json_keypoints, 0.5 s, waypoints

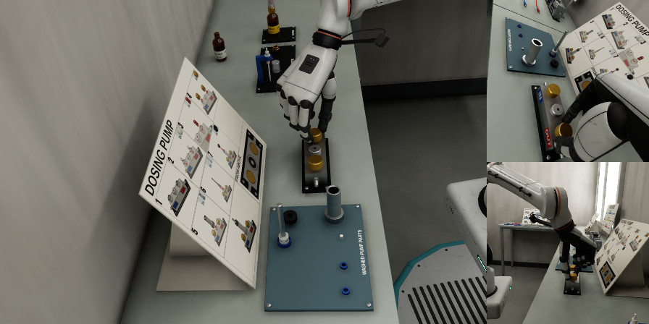R 478 -182 66, 1 0 -100, 77 64 0, 14, tips 22 40 177, 23 88 178, 9 63 99, -14 58 89, -30 58 80. Camera 636 726 793, 1 -76 -65, -99 10 -14
{"arm": {"points": [477.2, -182.1, 185.5, 464.9, -192.9, 65.5, 490.8, -171.5, 65.6], "thumb": [22.2, 40.4, 176.9], "index": [23.0, 87.7, 178.2], "middle": [9.1, 62.7, 98.6], "ring": [-13.8, 57.8, 88.9], "little": [-30.2, 57.6, 80.0]}}

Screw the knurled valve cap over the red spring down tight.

{"arm": {"points": [478.0, -183.9, 185.5, 463.0, -197.5, 65.4, 494.9, -171.5, 65.5], "thumb": [22.0, 35.5, 176.5], "index": [21.9, 94.0, 178.1], "middle": [9.1, 62.7, 98.7], "ring": [-13.9, 57.8, 88.9], "little": [-29.8, 57.7, 80.2]}}
